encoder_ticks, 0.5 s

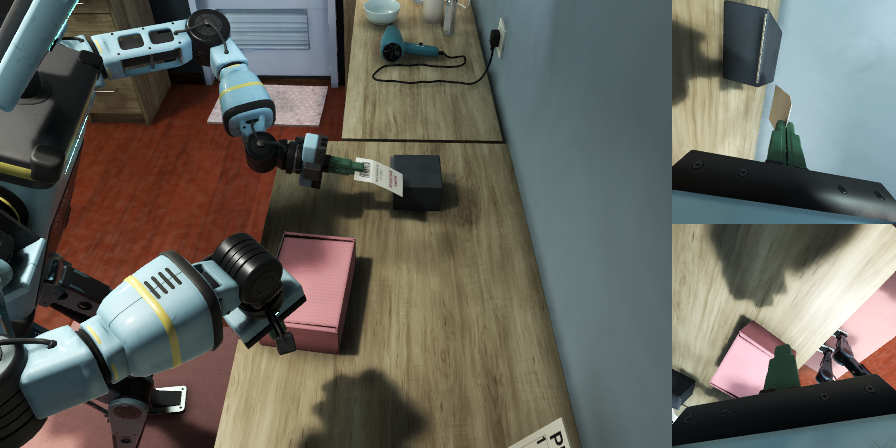R joints 144 64 -118 106 -76 73 -87, 502 -338 160, 10 16 -98, -81 -56 -18, 0. L joints 119 25 -118 99 -6 -62 -155, 681 77 145, 97 -18 -17, 17 -3 99, 0. Torso joints 398. Base. Camera 565 -864 914, 5 71 -70, 99 -10 -3
3692,2776,703,3255,1181,2879,1053,0,3400,2336,707,3178,1975,1340,289,0,398,0,0,2048

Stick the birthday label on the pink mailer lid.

3692,2775,703,3255,1181,2879,1054,0,3372,2210,739,3233,2016,1178,258,0,398,0,0,2048
